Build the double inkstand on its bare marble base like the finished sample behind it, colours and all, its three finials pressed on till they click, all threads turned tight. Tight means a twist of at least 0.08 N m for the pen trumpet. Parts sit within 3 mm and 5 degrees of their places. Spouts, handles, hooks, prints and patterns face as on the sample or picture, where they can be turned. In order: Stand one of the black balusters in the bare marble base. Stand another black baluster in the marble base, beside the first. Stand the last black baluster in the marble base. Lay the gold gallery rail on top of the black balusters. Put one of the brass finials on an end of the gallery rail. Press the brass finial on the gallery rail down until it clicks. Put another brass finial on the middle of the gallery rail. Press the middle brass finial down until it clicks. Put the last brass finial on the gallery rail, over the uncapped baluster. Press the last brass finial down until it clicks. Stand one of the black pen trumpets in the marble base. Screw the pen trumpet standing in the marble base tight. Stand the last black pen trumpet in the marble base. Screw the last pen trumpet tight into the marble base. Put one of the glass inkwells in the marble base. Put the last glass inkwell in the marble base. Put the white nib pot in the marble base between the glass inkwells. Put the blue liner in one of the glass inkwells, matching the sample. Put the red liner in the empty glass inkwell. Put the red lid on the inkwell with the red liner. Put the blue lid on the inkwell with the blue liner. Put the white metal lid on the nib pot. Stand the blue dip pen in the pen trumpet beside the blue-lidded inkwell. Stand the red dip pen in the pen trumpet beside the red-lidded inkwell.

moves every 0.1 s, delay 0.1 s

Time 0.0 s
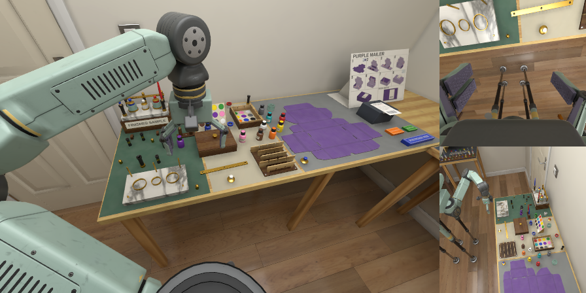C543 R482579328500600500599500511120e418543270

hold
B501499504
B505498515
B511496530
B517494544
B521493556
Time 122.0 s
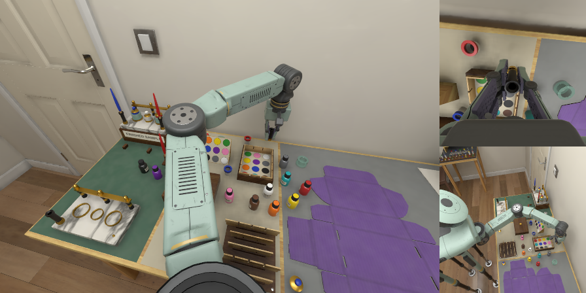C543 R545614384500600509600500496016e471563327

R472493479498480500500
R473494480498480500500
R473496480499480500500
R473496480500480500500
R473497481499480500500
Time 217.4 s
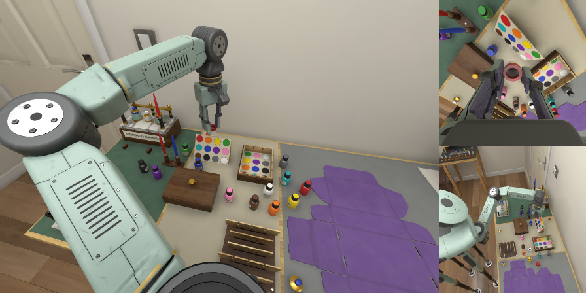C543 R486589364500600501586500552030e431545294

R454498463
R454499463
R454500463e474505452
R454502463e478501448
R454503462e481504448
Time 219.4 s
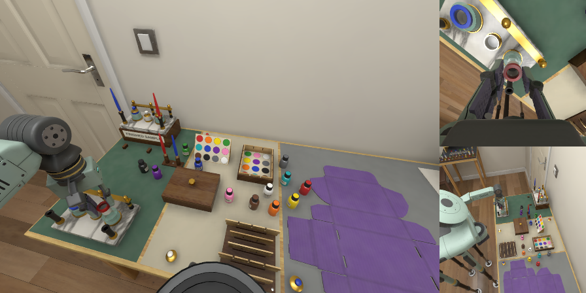C543 R416612307500600500585500552030e410563218

R500504500
R500509499501500500500
R500511499
R499510500
R499510500
R500512500
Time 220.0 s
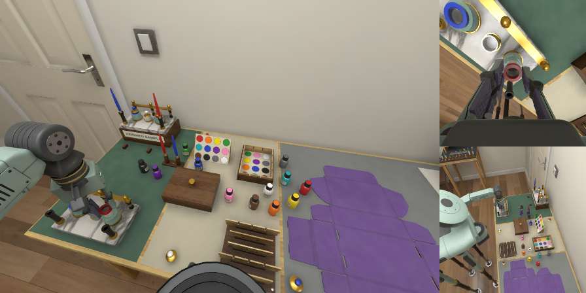C543 R416616307500600501585500552030e409566217

R500512500
R500510500
R500506500
hold
hold
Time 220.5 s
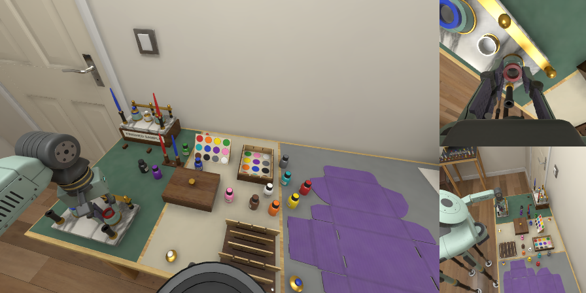C543 R416621307500600501585500552030e409568217

R500501500500500500510
hold
hold
hold
R500500500
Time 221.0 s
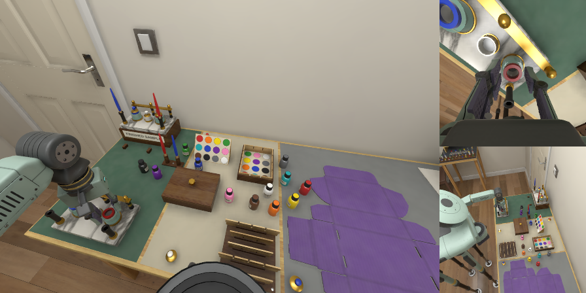C543 R416621307500600501585500552040e409568217

hold
R500495500
R500486500
R505474504
R514465510
R525463517500501500490
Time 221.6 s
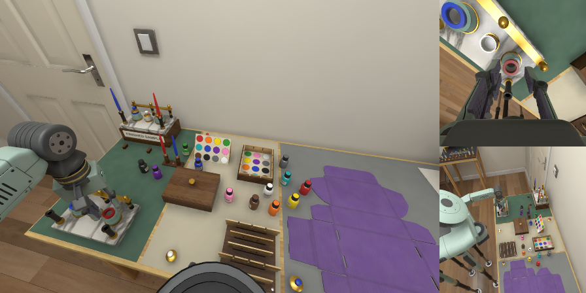C543 R420609310500600501585500552040e409563219

R535471524
R542481529500502499500
R546488531500503499500
R547494532500504500500e501484545
R546498533500504500500e503485547
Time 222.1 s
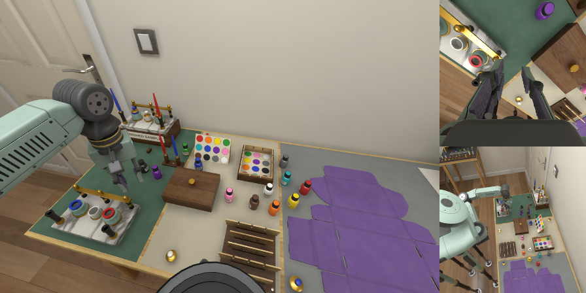C543 R442601325499600501588500547030e409553239

R544500535500504499500
R543500537500504499500
R540500540500503500500
R537500543501503500500
R532500545501504500500
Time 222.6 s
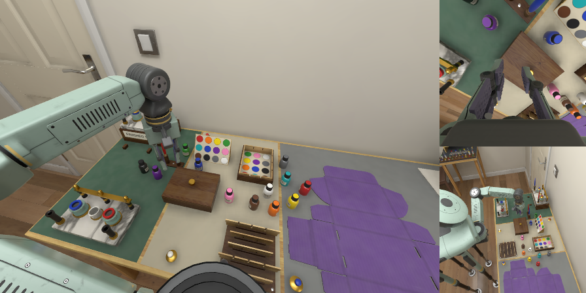C543 R464602346500600500591500542030e414549267

R529500549501504499500
R526500552500504500500
R521501552500503500500
R517500554501504500500
R513501555501504500500
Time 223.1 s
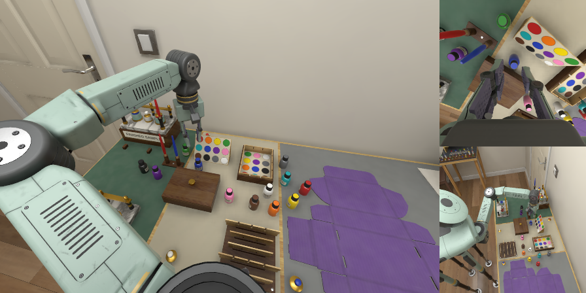C543 R475602370500600499593500536030e428550295

R511503556501504500500
R510506557501503500500
R508513554502503500500
R508521552502503500500
R506530544501503501500
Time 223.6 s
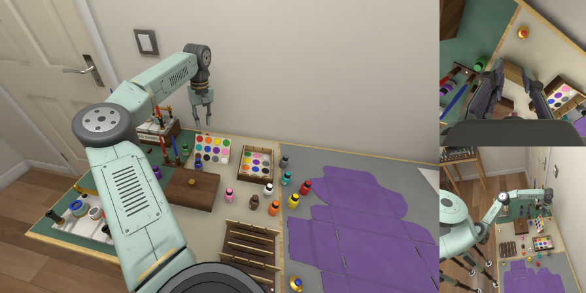C543 R481606399501600499595499530030e448557316

R505539533501502501500
R502539520
R498531508
R498519503
R498509500
